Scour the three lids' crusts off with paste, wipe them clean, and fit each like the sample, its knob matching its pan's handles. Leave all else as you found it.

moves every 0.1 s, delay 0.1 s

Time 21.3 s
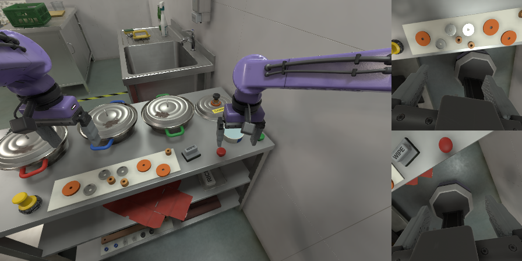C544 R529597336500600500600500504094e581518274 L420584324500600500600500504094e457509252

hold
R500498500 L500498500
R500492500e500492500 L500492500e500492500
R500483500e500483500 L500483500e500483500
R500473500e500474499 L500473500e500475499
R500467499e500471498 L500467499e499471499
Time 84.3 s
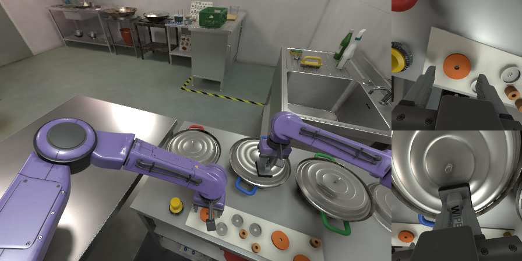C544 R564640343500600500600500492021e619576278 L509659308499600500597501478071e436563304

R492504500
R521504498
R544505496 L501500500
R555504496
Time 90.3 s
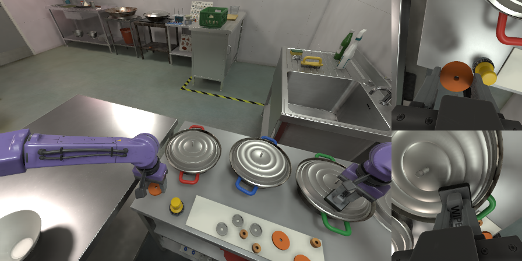C544 R621640311500600501553501415021e632577229 L462643323500600500597500478053e394556287

R496486465499455500500
R494496457499444500500
R494503454499438500500
R494508452500436500500
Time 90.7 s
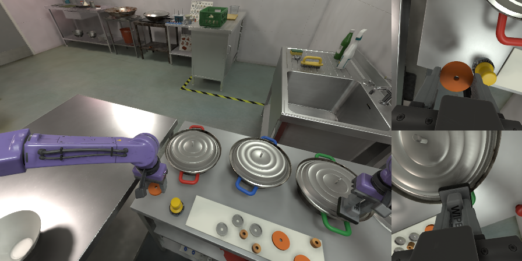C544 R620635300500600501585500447021e630579218 L462643323500600500597500478053e394556287

R494511452500435500500
R493513452500435500500
R493514453499435499500
R494518456499435499500
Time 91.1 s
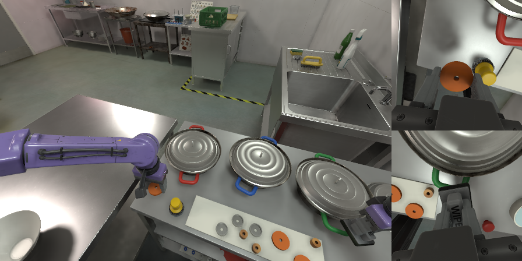C544 R619639285500600501599500514021e623583202 L462643323500600500597500478053e394556287

R495522461499435500500e468526463
R495529467499435500500e471519469
R495533472500436500500e476504474
R496535479500441500500e488486484
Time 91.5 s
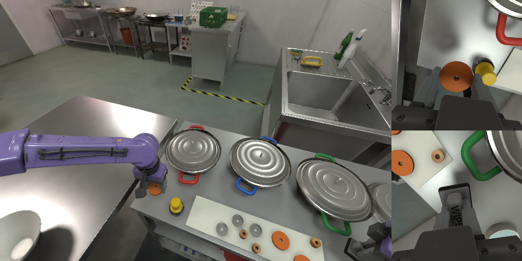C544 R617646273500600500567500574021e614590190 L462643323500600500597500478053e394556287

R498533484500449500500e496476490
R499524491500464500500e501480496
hold
hold
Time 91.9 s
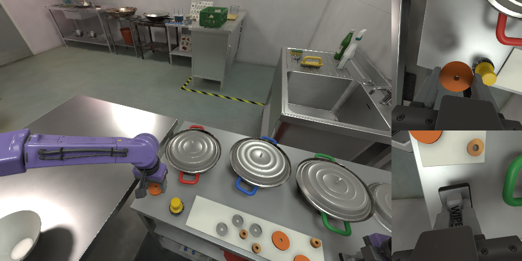C544 R616656268500600500521500598021e611586186 L462644323500600500597500478053e394556287

hold
hold
hold
R500512500e504496503
R500522500e508492507
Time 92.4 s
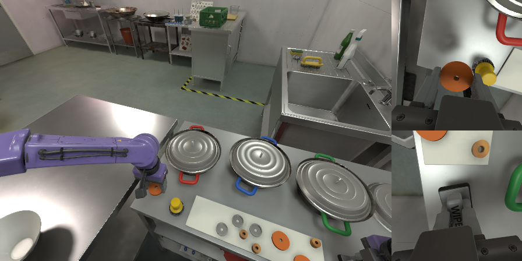C544 R616656268500600500517500599021e611585185 L462644323500600500597500478053e394556287

R500526500e510490509
R500521499e508490507
R500513500e507490506
R500507499500500500523e505491505
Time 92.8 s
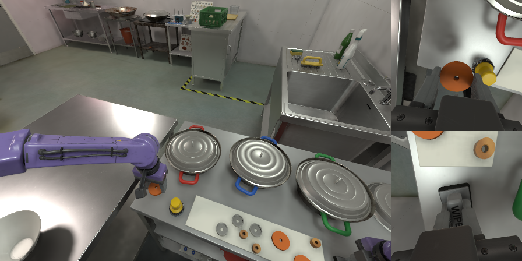C544 R616663268500600500517500599021e613582188 L462644323500600500597500478053e394556287

Re504493505
hold
hold
hold
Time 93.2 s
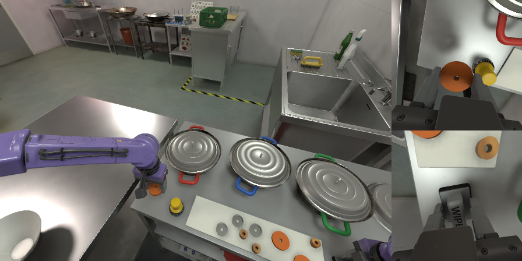C544 R616665268500600500517500599044e615580189 L462644323500600500597500478053e394556287

hold
hold
hold
R500484500
R500470500500501500500
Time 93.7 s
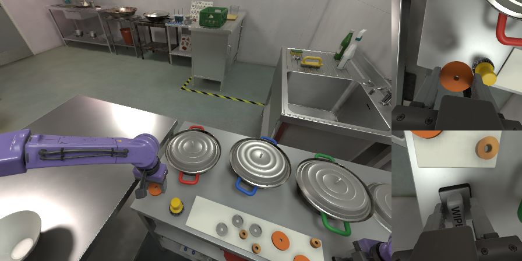C544 R616665267500600500517501599044e615580189 L462644323500600500597500478053e394556287

R500463500500506500500
R500467500500511500500
R500476500500517500500
R500483500500521500500
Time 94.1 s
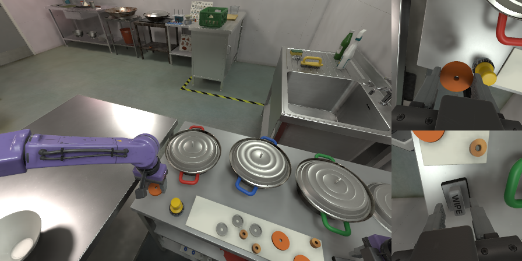C544 R616655268500600500523500597044e613577187 L462644323500600500597500478053e394556288

R500487500500523500500e498495499
R500489500500524500500e498496498
R500489500500524500500
R500490500500524500500
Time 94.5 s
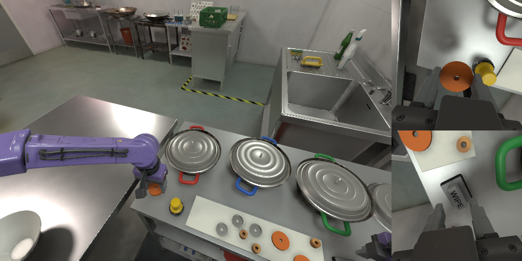C544 R616650268500600500546500589044e612574186 L462644323500600500597500478053e394556287

R500490500500522500500
R500492500500518500500
R500494500500512500500
R500497500
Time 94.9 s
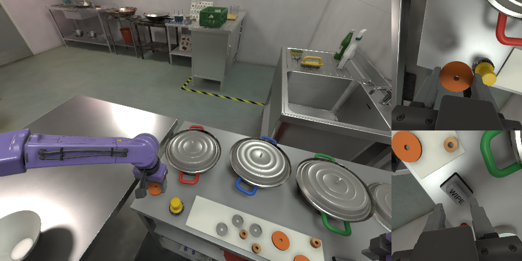C544 R616647268500600500565500576044e612572186 L462644323500600500597500478053e394556287

hold
hold
hold
B500500497
B500500487
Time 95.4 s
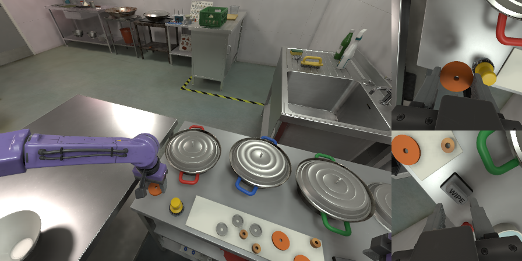C544 R616647268500600500568500573044e612571186 L462644323500600500597500478053e394556287

B500500473
R500500499 L501500500 B500500458
B500500445
R501500498500501500500 L502500500 B500500434
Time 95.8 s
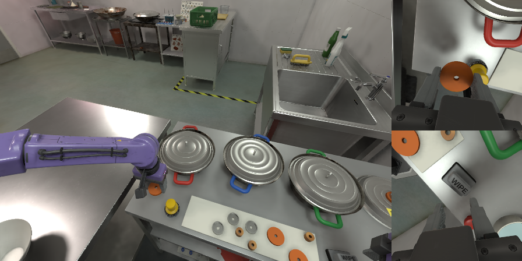C544 R616647268500600500568500573044e612571186 L463644323500600500597500478053e394556287

B500500427
B500500422
R500500499 B500500419
B500500419
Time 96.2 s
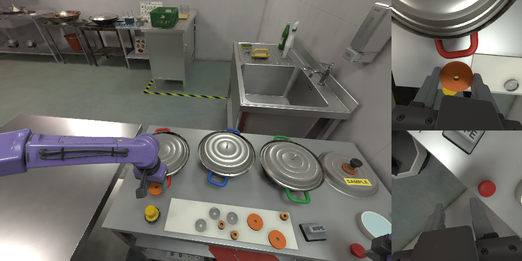C544 R616647267500600500568500573044e612571186 L463644323500600500597500478053e394556288

B500500423
B500500430
B500500439
B500500450
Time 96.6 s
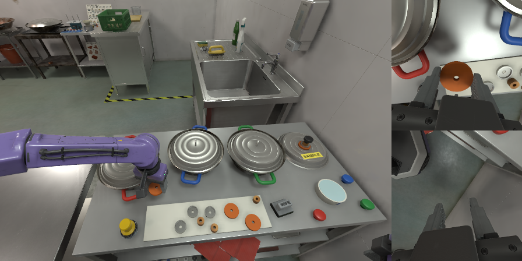C544 R616647267500600500569500573044e611571186 L463644323500600500597500478053e394556288

R499500501 B500500462
L499500500 B500500477
hold
R499499501 L498500500
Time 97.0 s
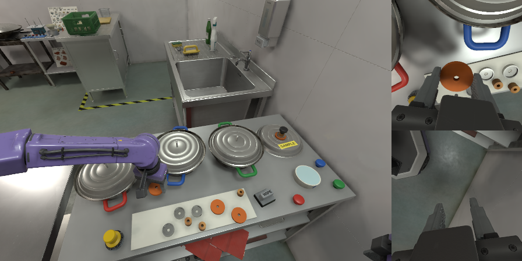C544 R616647267500600500569500573044e611571186 L463644323500600500597500478053e394556288

R499499501
hold
R500500500500499500500
hold
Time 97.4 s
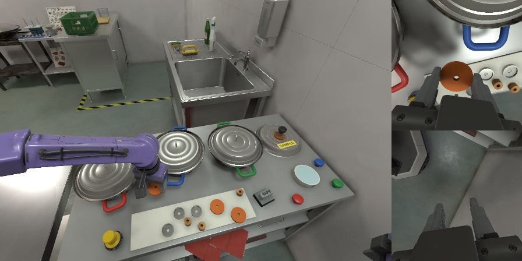C544 R616647267500600500569500573044e612571186 L462644323500600500597500478053e394556287

hold
R500500500
hold
hold
R490502512500500500503 L485496506
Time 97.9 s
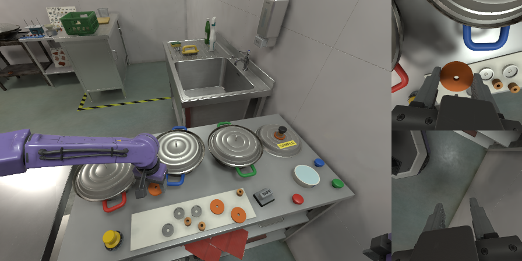C544 R616647267500600500568500573044e612571186 L462644323500600500597500478053e394556287

R479503525500500500506 L470492513
R466505540 L452487520e473503477
R459506548500500500503 L443485525e470505473
R456507553 L437484527e471506472
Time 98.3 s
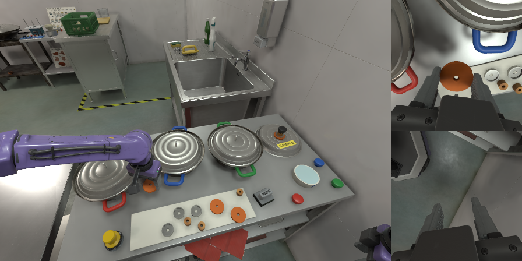C544 R611648273500600500568500573050e617571193 L455642326500600500597500477053e389556284

R455507554500500500503 L436483527e475506474
R452507551 L436483527e478507476
R448507547501500500504 L436484526
R442507539 L435486527
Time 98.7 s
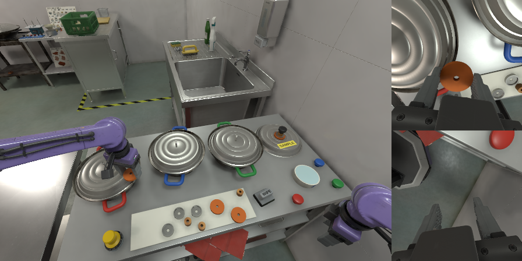C544 R598650290500600499568500573056e629574215 L436637334500600500597500477053e381558275

R437506531501500500503 L436490527
R434506523 L440494525
R432507518500500501503 L448498521
R431507515 L465500514
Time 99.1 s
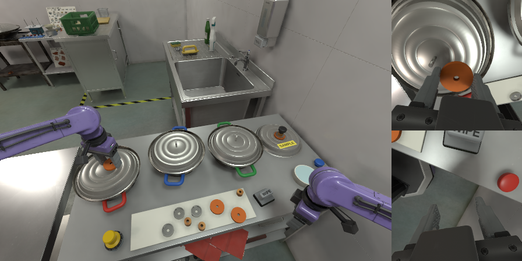C544 R579652301501600500568500573063e632577239 L417633343500600500597500478053e377560271

R431508513500500501504 L481501508
R431510511
R432512508e468514569 L498500501500500500500
R437512506e466514561
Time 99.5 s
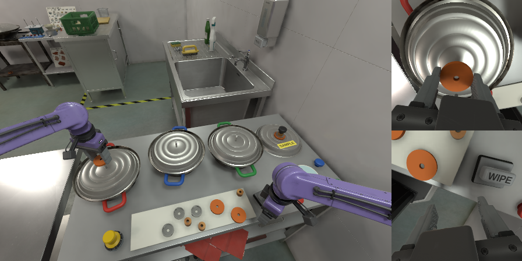C544 R558655305500600499568500573070e627580262 L408633346500600500597500478053e377561270

R446511504e466514550
R463508502
R480504501501500500503
hold
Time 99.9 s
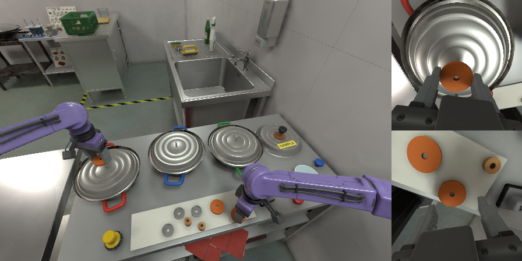C544 R540658307500600499568500573070e617584279 L407633346500600500597500478053e377561270

R499500500
hold
hold
hold
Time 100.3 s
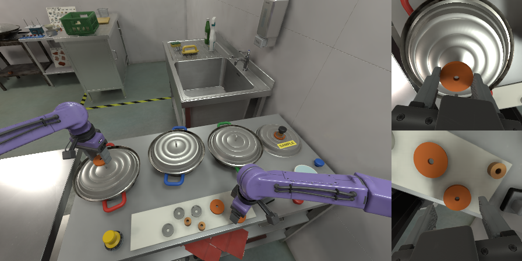C544 R538659307500600500568499573073e616585281 L407633346500600500597500478053e376561270

hold
R501511500 L501500499
R501522501 L501502498
R501527501 L500504498
R501524501 L500506499
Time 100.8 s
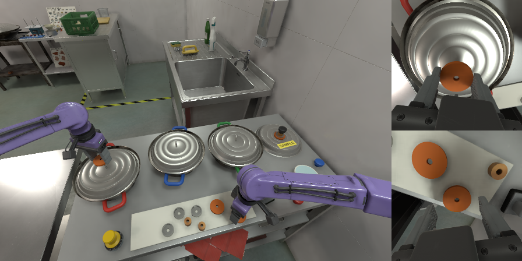C544 R538661307500600500568500573073e616586281 L408633346500600500597500478053e376561270

R500516500 L500509499
R500509500500500501460 L500511499e499507501
R500504500500500501460 L500517499
R500501500500500500460 L500522500
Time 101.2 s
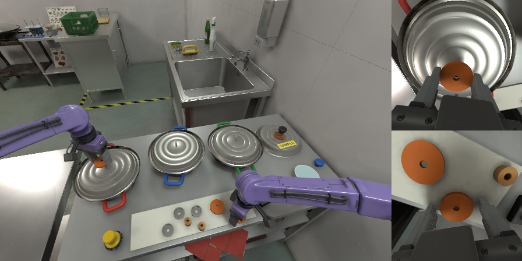C544 R539667307500600500568500573063e615588282 L408636346500600500597500478053e376562270

R500501500500500500490 L500525500
R500498501500500500490 L500525500
R501484506500500500490e502495499 L500518500
R501469514e501489501 L500511500500500500519
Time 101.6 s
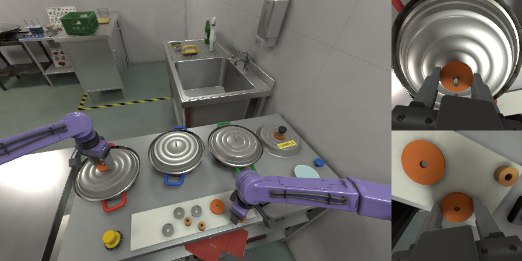C544 R539667308500600500568500573054e615588282 L408643346500600500597500478053e377564272

R503457529e499484504
R504455542e496483508
R505458555 L500500500
R505461563 L500497500
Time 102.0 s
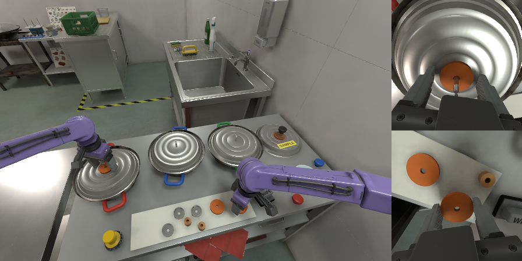C544 R539657315500600500568500573054e615584283 L407645346500600500597500478072e377565272

R505465567 L501483500
R506468569e480489521 L504468497
R506471569e477492522 L517461487500500500497
R506472569e473496523 L532466475
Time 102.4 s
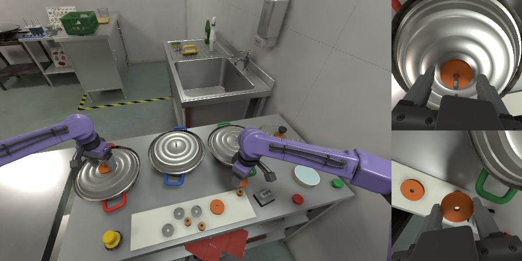C544 R541646334500600499568500573054e610579288 L408642346500600500597500478072e377564271

R506473570 L545482465e496492491
R506474570 L553498459500500500497
R507479571 L555512457
R506483571 L556520457
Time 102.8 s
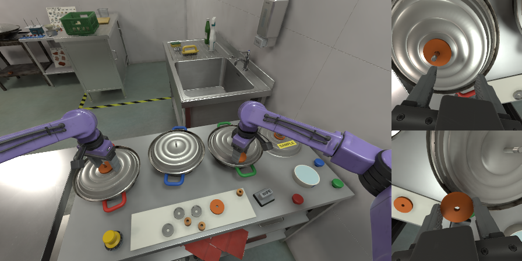C544 R543637356500600499568501573054e601578296 L419634337500600500597500478066e375561268

R506490567e448500525 L556524457e504498507
R506496559 L556526456499500499497e510500516
R504500540 L555527456e513501520
L555526456e519500526
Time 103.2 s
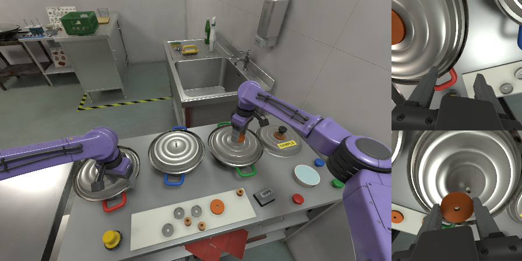C544 R545632377500600499568501573054e585576304 L436640324500600501598501478063e377560270

L555527457e524500530
L555526456500500500496e529501534
L555526457e535503537
L554526458e539505538
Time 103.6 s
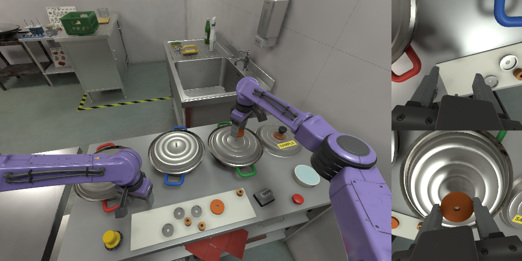C544 R545633383500600500568500573054e580577306 L453649311500600500598500478059e384560279

L550525461
L544521466
R500500500 L530514477
L517507487
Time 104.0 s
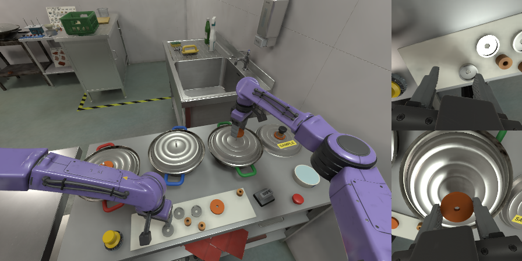C544 R545633383500600500568500573054e580577306 L469657298499600500598501478059e396561291

L506503495
hold
hold
hold
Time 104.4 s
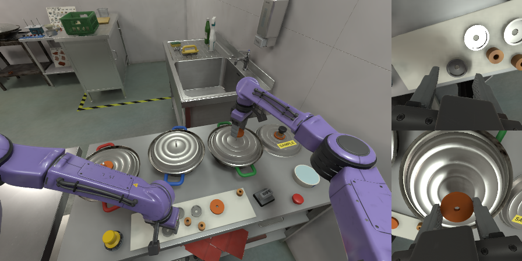C544 R545633383500600500568500573054e579577306 L473659295500600500598500478059e401562294

R500503500 L500511501
R500506500 L500521501e503516505
R500510500 L500526501
R500513500 L500523501
